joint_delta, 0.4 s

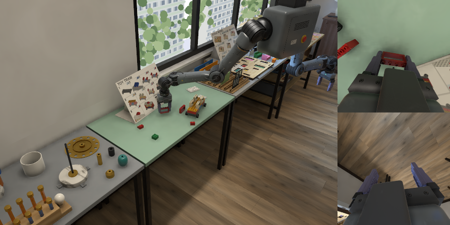R joints -3 -3 96 98 32 -96 -23, -55 -603 77, 0 0 -100, -97 26 0, 94. L joints 23 11 41 58 41 -79 79, 416 584 42, 1 0 -100, 31 95 0, 63. Torso joints 563. Base. Camera -943 1493 1080, 69 -48 -54, -57 -82 0

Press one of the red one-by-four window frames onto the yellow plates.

L319470383786549330398490 B500500500
